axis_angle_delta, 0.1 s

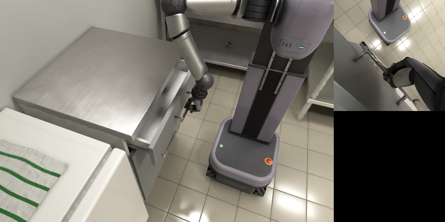R 251 -335 29, 2 -77 -64, -2 64 -77, 0, tips 13 40 102, 18 45 105, 5 39 103, -8 34 53. Camera 899 -112 810, -57 -29 -77, -40 91 -4

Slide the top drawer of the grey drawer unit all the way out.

position: -0.2 7.4 0.1; rotation: 1.00 0.03 0.00 7.1; thumb: 0.4 2.8 -1.9; index: -0.3 -2.0 -1.1; middle: -0.1 -1.3 -0.9; ring: 0.0 0.0 -0.2
